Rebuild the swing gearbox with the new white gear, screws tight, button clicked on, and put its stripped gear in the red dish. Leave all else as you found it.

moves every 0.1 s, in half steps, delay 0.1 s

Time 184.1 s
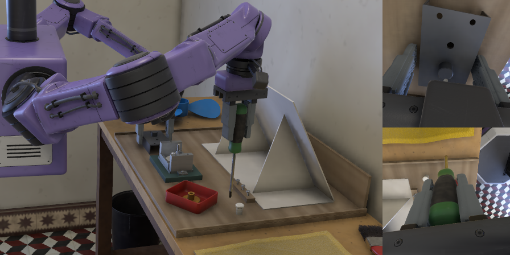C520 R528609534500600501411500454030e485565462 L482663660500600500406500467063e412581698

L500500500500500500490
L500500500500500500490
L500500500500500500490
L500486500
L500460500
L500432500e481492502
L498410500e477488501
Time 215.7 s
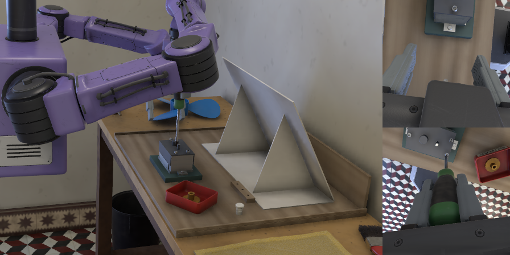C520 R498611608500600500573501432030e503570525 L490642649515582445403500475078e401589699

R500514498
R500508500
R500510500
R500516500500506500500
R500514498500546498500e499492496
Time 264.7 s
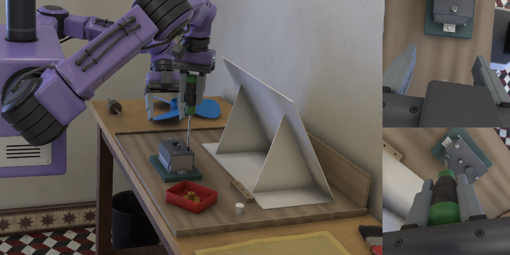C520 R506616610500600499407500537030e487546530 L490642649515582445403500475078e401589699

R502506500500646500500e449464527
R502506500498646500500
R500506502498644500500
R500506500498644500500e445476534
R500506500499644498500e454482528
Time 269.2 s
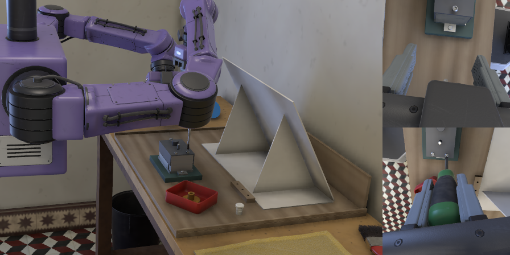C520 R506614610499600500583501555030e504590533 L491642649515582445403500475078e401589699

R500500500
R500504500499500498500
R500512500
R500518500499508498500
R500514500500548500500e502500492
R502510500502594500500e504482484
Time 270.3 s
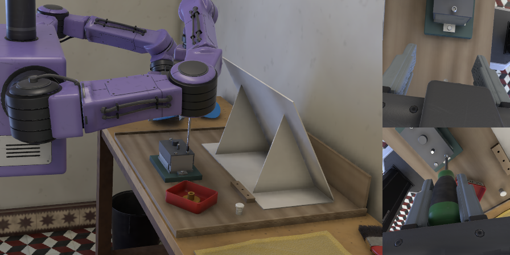C520 R506615610499600501593501462030e504580528 L490642649515582445403500475078e401589699

R502512499500644502500e493450486
R502510499500644500500e489446487
R502510499500646500500e486448491
R502510499498646500500e481444494
R502510499498646501500e480448497
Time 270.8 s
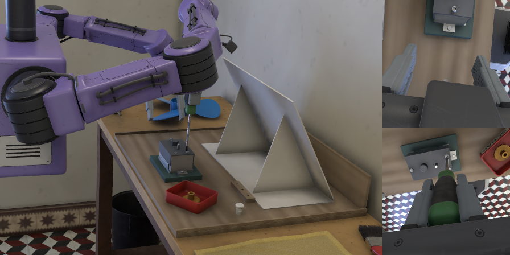C520 R506615610500600502521502402030e502570526 L490642649515582445403500475078e401589699

R502510499498644501500
R502510499500644500500
R500510498498644500500e468444507
R500510500498644500500e467448511
R500510500498646500500e464450514
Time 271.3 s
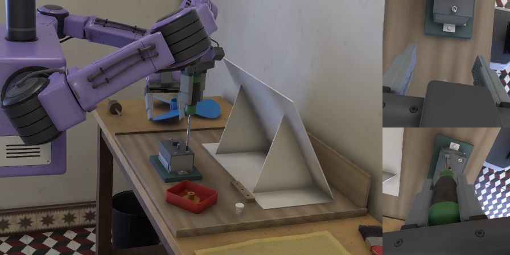C520 R506615610500600502423502436030e497557525 L490642649515582445403500475078e401589699

R500510500498646500500e459448517
R500510500498646500500e454450520
R500510500498644500500e451454524
R502510500498644500500e450458528
R502510500498644500500e448460529
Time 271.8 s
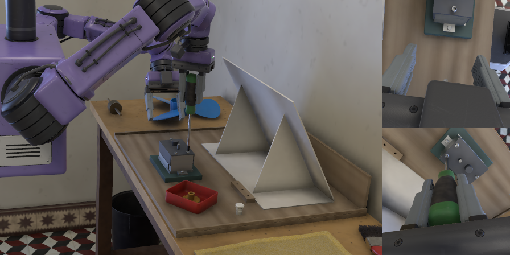C520 R506615610501600501407501538030e488546529 L490642649515582445403500475078e401589699

R502510500498644500500e448464531
R502510500500644500500e445468532
R502510500498646500500e445472534
R502510500498646500500e442476536
R502510500498646500500e452484532
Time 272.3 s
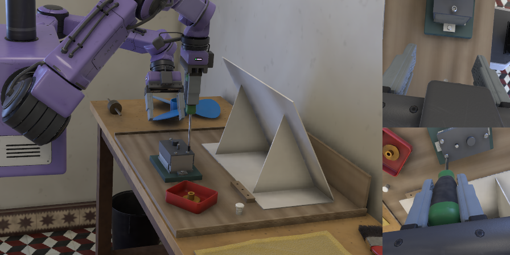C520 R506615610500600500490500599030e477539534 L490642649515582445403500475078e401589699

R502510500498644500500e466492523
R502510499500644500500e480496516
R502508499500634500500e477494517
R502496499500588500500
R500482500498528500500
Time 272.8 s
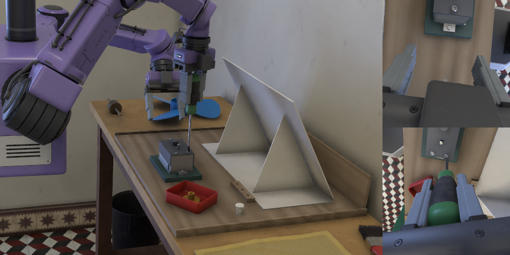C520 R506615610499600500582501557030e469536539 L490642649515582445403500475078e401589699

R500480500498456500500
R498484500500406500500
R499496498500376500500e548514468
R499500496500366500500
R500500498500366500500
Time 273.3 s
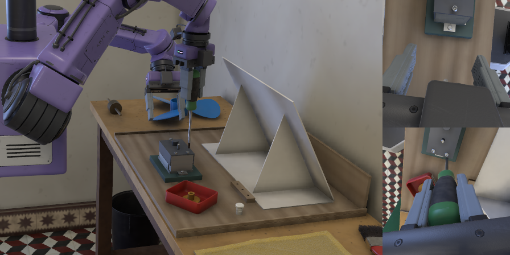C520 R506613610500600499564501577030e472536537 L490642649515582445403500475078e401589699

R500500498500366500500
R498500500500366500500
R499500498500364500500
R500500498500364500500e548536478
R502500499498366500500
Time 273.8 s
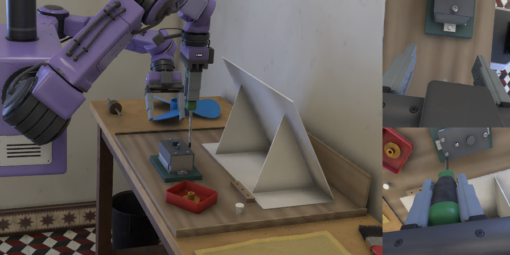C520 R506613610501600500468501595030e482541531 L490642649515582445403500475078e401589699

R500502498498366500500e548546480
R500502498500366500500
R500502498500366500500
R502502499500366500500e540550487
R502504500500366500500
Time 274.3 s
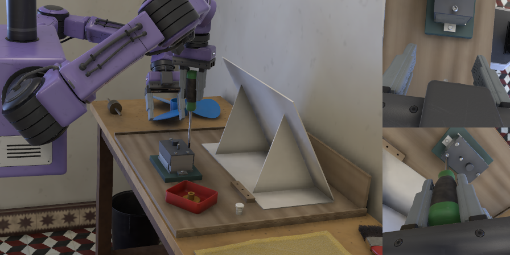C520 R506613610501600500402501522030e492551527 L491642649515582445403500475078e401589699

R502506500500372500500e536556494
R502504500500410500500
hold
hold
R498498500
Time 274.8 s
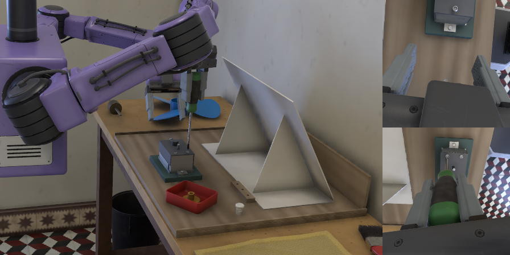C520 R507614610501600501416501445030e498560525 L491642649515582445403500475078e401589699

R498498500500500500500
hold
R498502501498500500500
R496504501495500497500
hold
R498502501
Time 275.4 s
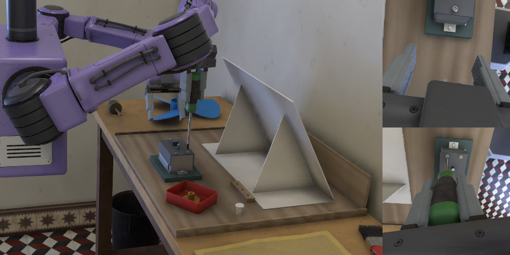C520 R506614610501600500417501445030e498560526 L491642649515582445403500475078e401589699

R500508500
R500514500500506500500
R500516498502536500500
R498508500503574503500e490480498
R498504500504602501500e484470500
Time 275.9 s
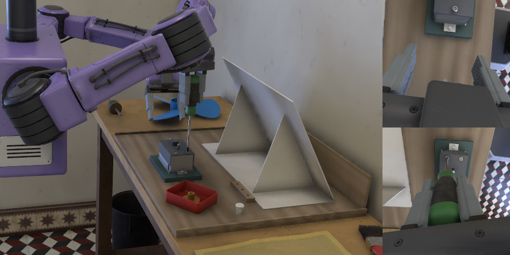C520 R506616610502600499414501449030e497559527 L491642649515582445403500475078e401589699

R498504501502612500500
R497504503502614500500
R500504502502614500500e471462512
R500504502502614500500
R500504502502612500500
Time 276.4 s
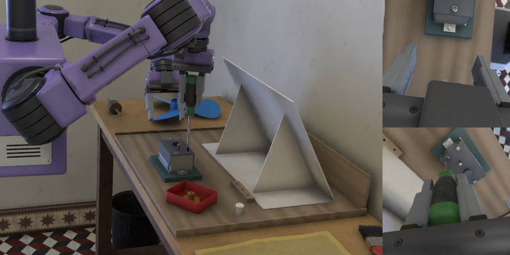C520 R505616610501600499404501526030e492551528 L490642649515582445403500475078e401589699

R500504502502606500500e468468513
R500504502500596500500
R500504502500590500500
R500504502500582500500
R500504502500558498500
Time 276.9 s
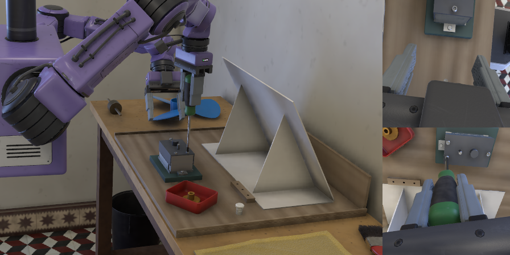C520 R505616610499600499449501586030e485544531 L490642649515582445403500475078e401589699

R500504500500530498500
hold
R502504500500502500500
hold
hold
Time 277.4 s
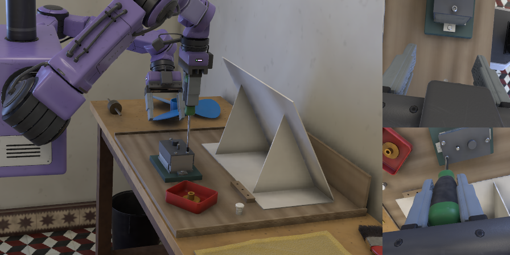C520 R505616610500600499473501596030e482542532 L490642649515582445403500475078e401589699

R500504500500528498500e495496503
R500504500500558498500
R500504500500582500500
R502504500500586500500
R502504500500588500500e469484519
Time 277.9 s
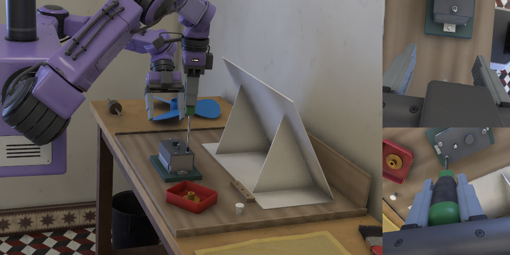C520 R505616610499600500499500600030e480541533 L490642649515582445403500475078e401589699

R500504500498582500500
R500504500498558500500
hold
hold
hold
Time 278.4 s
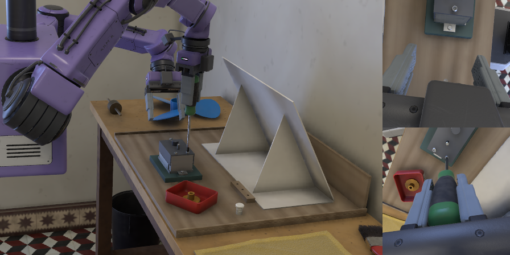C520 R505616611499600500548501588030e474538536 L490642649515582445403500475078e401589699

R500502498500486500500
R500498498500474500500
R500488498498474500500
R500476498498478500500
R500476498500448500500e518506484
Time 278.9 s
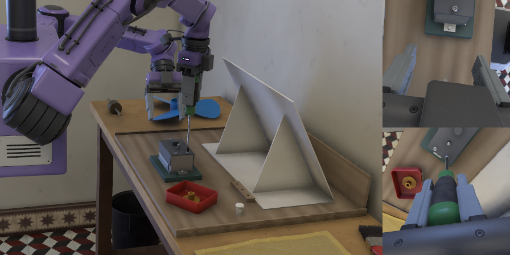C520 R505616610499600500539501592030e475538536 L491642649515582445403500475078e401589699

R498486500500406500500e536516476
R499496498500374500500e551528473
R500500498500362500500
R502502499500360500500
R500502500500360500500e550542479
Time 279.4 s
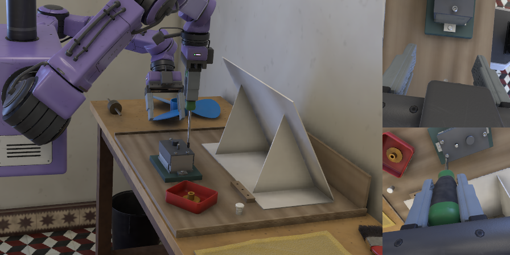C520 R505613610500600499463501593030e484543531 L491642649515582445403500475078e401589699

R500504498500362500500
R500506498500368500500
R502506499500408500500
R500502500500452500500
hold
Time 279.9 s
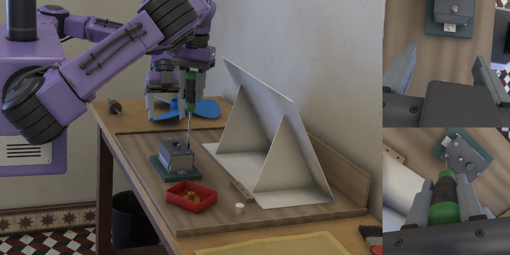C520 R506614610501600499405501530030e491550528 L491642649515582445403500475078e401589699

hold
hold
R500504498
R500506498498502501500
hold
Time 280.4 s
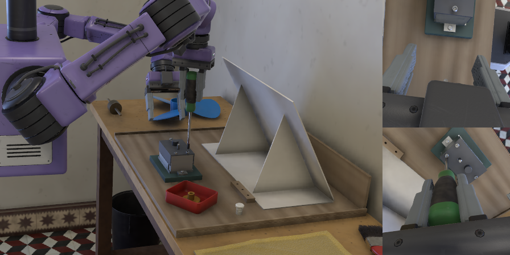C520 R506614610501600499403501525030e492551528 L491642649515582445403500475078e401589699

R500502500
R500508500e506510499
R500516498500504500500
R500516498502526500500
R500508500502550500500
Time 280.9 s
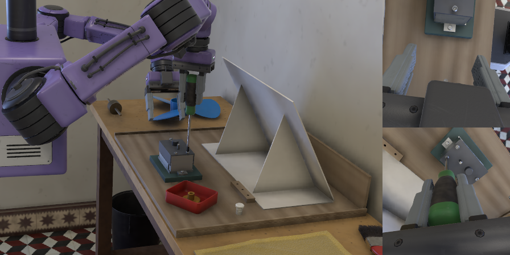C520 R506616610500600498404501527030e492552528 L490642649515582445403500475078e401589699

R498508500502570499500
R498506501500576498500e477476509
R500506502500578500500
R501506502500580500500
R502506500500580500500
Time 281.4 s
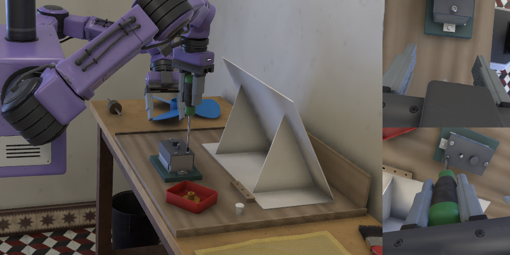C520 R505616610500600499429501570030e488547529 L490642649515582445403500475078e401589699

R500506502500576500500e477480511
R500506500500554500500
hold
R502506500500510500500
hold
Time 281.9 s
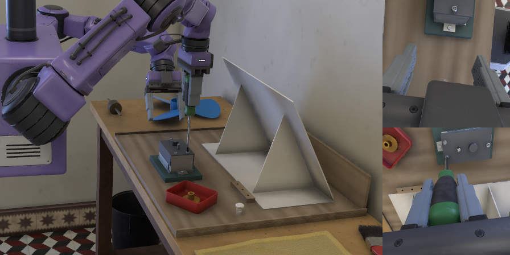C520 R505616610499600499462500593030e484544531 L490642649515582445403500475078e401589699

hold
R500504500500488500500
R500500500500476500500
R500488500500476500500
R500478500500480500500
R499474506500468500500
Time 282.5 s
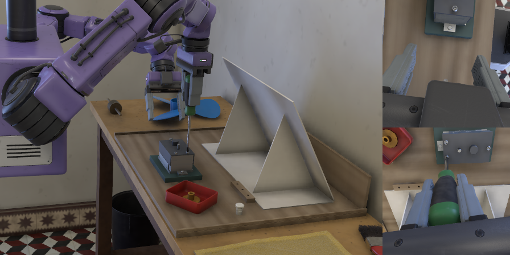C520 R505615610499600499452500588030e485544531 L491642649515582445403500475078e401589699

R493482511500442500500e516518500
R490492518500408500500e528532502
R488496524502382500500e534542506
R488496526502368500500e533546510
R488494526502364500500e531548515
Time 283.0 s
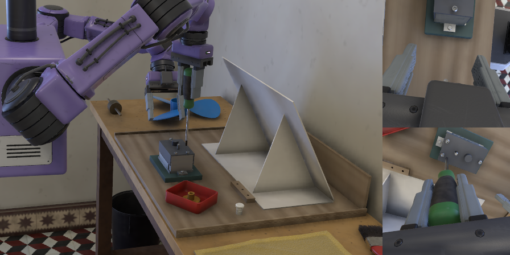C520 R504612613500600499417500556030e488548531 L491642649515582445403500475078e401589699

R486492525502364500500e527546518
R485494527500364500500e524550522
R485494527500364500500e519550525
R485494527500364500500e516552526
R485494527502364500500e512550527
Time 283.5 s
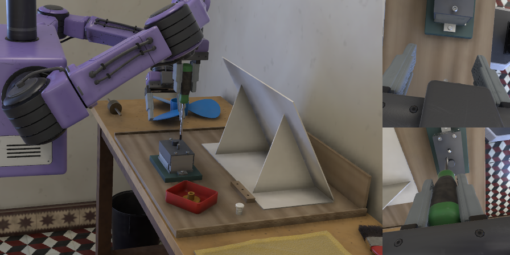C520 R501611619500600500410500457030e494559535 L490642649515582445403500475078e401589699

R485494527502362500500e510550529
R485496527502362500500e505550532
R488494526502362499500e503548533
R488494526502364499500e498548534
R486494525502364499500e496546536
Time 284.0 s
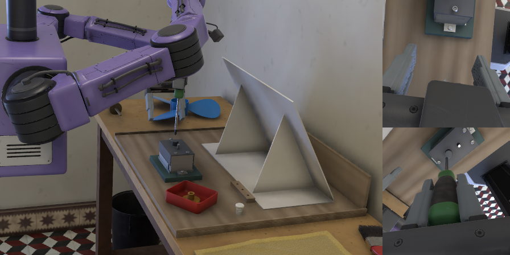C520 R498610625500600500502500400030e496572543 L490642649515582445403500475078e401589699

R486494525500370500500e489544537
R486498524500380500500e488534534
R492508519500412500500e491524522
R493520511502446499500e500516510
R497520503502476499500
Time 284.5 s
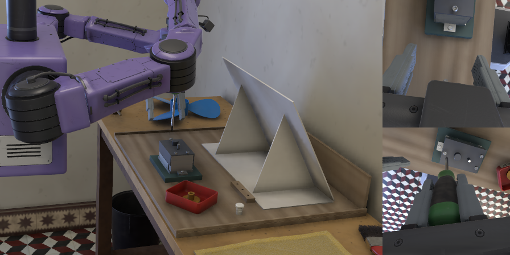C520 R495609630499600500575501434030e494578549 L490642649515582445403500475078e401589699

hold
hold
hold
hold
R500506500
R502514500
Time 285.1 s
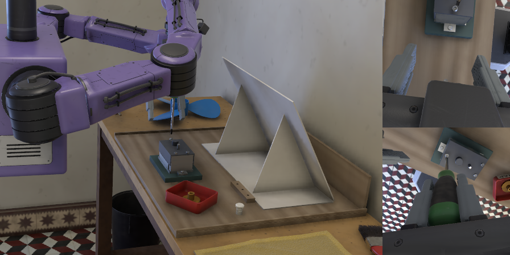C520 R495612630500600501582501442030e494580549 L490642649515582445403500475078e401589699

R502522500
R500522500500508500500
R499516498500546502500
R499508498500592502500e500474490
R499504498500626502500e497458487
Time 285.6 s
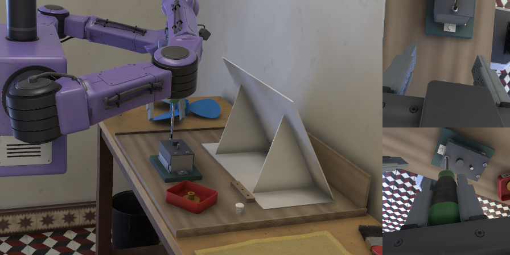C520 R495615630500600501573501431030e495581549 L490642649515582445403500475078e401589699

R499504498498640501500
R498504500498642501500e489452493
R498504500500642502500
R498504500500642502500
R498504500500642502500e482454498
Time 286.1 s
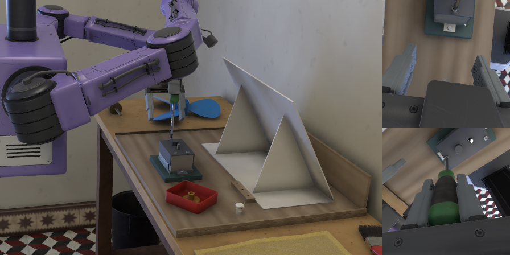C520 R495615630501600501478501402030e494571546 L490642649515582445403500475078e401589699

R498504500500642502500
R498504501500642502500e477460503
R498504501500642500500
R498504501500642500500e470460505
R498504501500642500500
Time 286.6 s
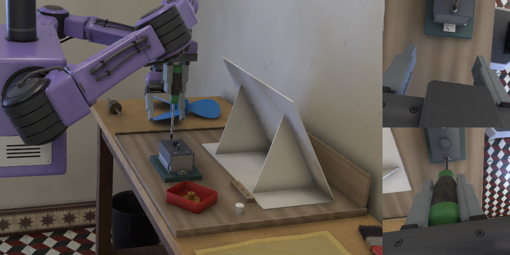C520 R495615630501600499404500472030e489561546 L490642649515582445403500475078e401589699

R498504501500642500500e470464507
R498504501500642500500
R500504502500642500500
R500504502500642498500e473478510
R500504502499642498500e488492506
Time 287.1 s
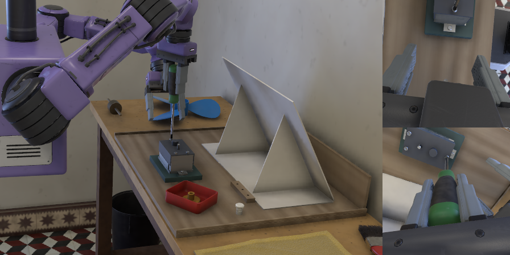C520 R494615630499600499429500570030e481552548 L490642649515582445403500475078e401589699

R500504502499640498500e500502502
R501504502500640500500e502502500
R502504500500642500500e502502500
R502504500500642500500e500500500
R502504500498642500500e500500502
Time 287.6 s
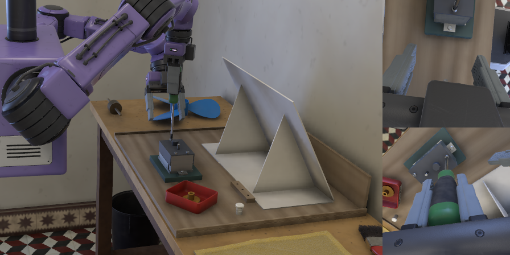C520 R494615630499600500526501596030e480551549 L490642649515582445403500475078e401589699

R502502500498632500500e500500502
R500490500498586500500
R500476498498526500500
R499474498500452500500
R499484498500400500500
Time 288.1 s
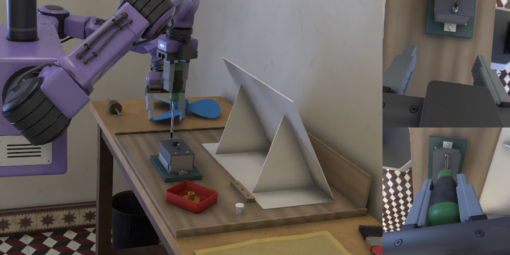C520 R495613630499600499580501560030e479551549 L491642650515582445403500475078e401589699

R499496498500370500500e532530493
R500500498500360500500
R500500498502360500500e536538494
R500500498501360502500
R499500498500360500500e530544497
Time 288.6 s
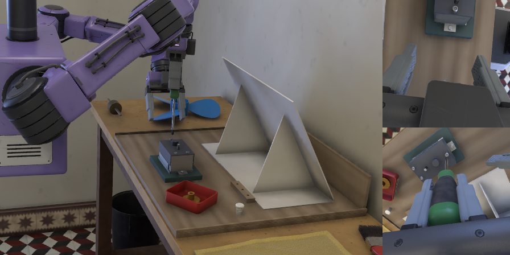C520 R495612630499600499495501600030e485556547 L491642649515582445403500475078e401589699

R500500498500360500500
R500500500500358500500e526550502
R500500500500358500500
R500500498500358500500e522550503
R500500498500360500500
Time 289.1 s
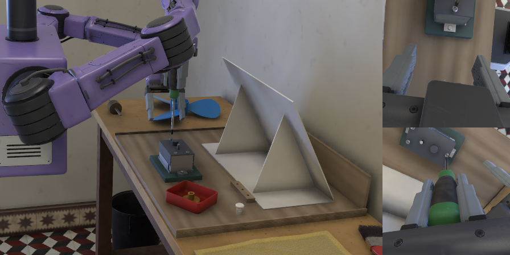C520 R495612630500600499410501544030e491566547 L491642649515582445403500475078e401589699

R502500499500360500500e515552506
R502500500500360500500
R502500500500360500500e509554506
R500500500500358500500
R500500500502358500500e505534505
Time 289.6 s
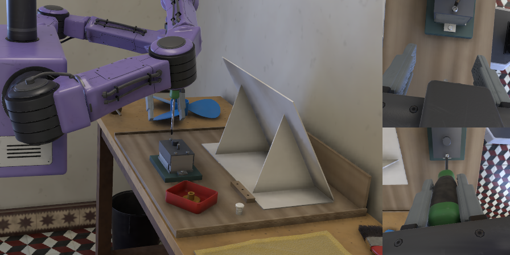C520 R495612630501600500418500442030e494576548 L491642649515582445403500475078e401589699

R500500502502358500500e503518507
R500500502500360500500e500506500
R500500500500360500500e500502502
R500500500500360500500e500502502
R500500500502360500500e501500502
